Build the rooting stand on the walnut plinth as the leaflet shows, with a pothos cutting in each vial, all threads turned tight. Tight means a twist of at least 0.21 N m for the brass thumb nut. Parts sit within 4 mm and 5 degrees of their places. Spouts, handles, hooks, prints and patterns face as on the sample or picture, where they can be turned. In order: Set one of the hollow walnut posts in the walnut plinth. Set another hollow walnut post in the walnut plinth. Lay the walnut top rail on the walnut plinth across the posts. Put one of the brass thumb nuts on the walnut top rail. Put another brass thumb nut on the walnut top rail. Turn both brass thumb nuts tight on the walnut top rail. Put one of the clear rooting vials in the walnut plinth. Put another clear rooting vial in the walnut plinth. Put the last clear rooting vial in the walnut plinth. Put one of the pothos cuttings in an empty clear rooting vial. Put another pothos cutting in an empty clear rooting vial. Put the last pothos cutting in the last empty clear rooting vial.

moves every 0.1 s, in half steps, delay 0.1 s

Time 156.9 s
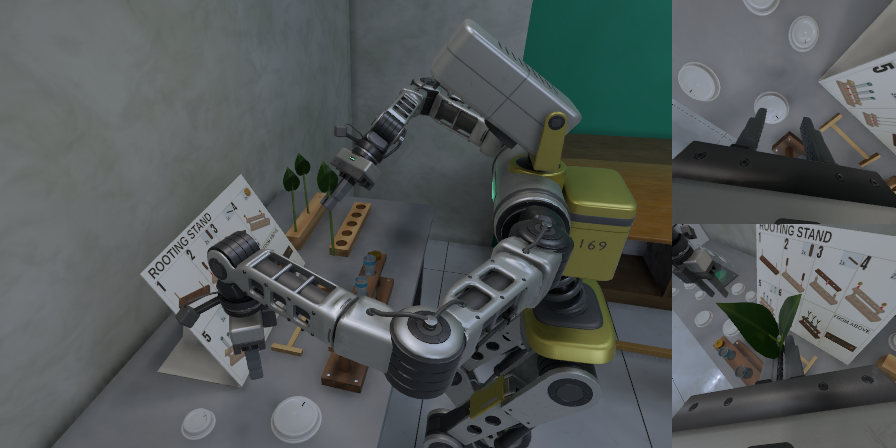C532 R484619457435564458446500584005e550585548 L456648378500600500478500597048e518603341

R513476390e454470410
R519476391e462470408
R528480391e470472406
R532480394e478474407
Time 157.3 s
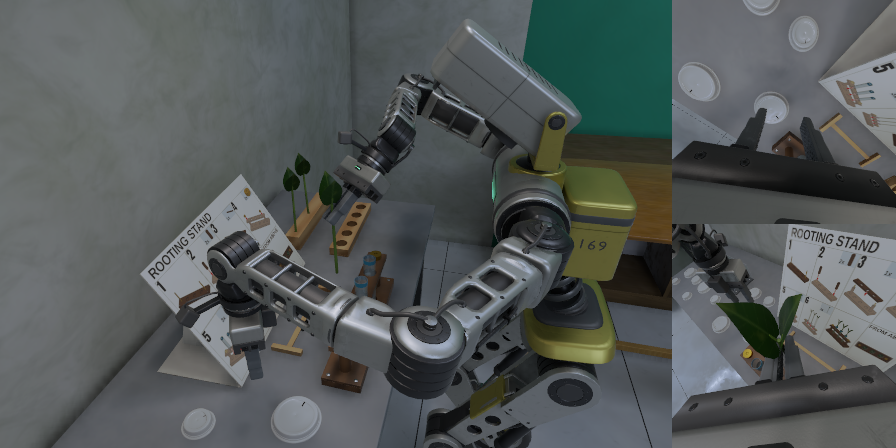C532 R487614433435564458446500584005e540578529 L456648378500600500478500597048e518603341

R537484405e486478417
R535486422e494482430
R525492451e498488455
R513496476
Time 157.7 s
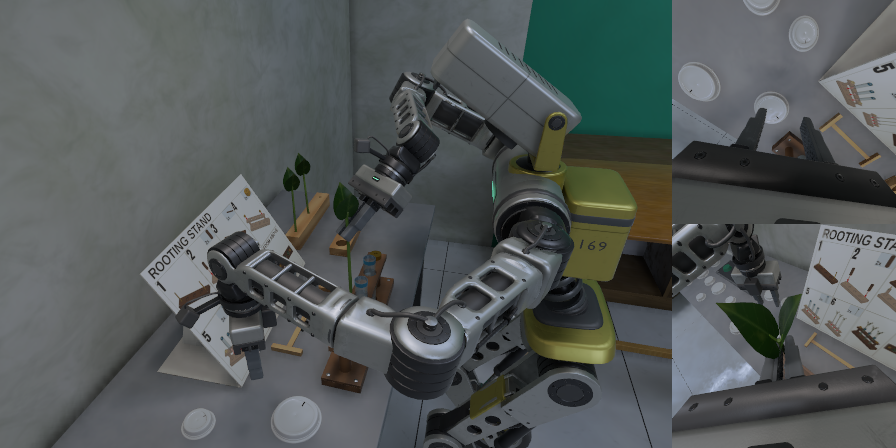C532 R495610414435563458446500584005e537573511 L456648377500600500478500597048e518603341

R504498491
R501500498500498500500
R500500500
hold
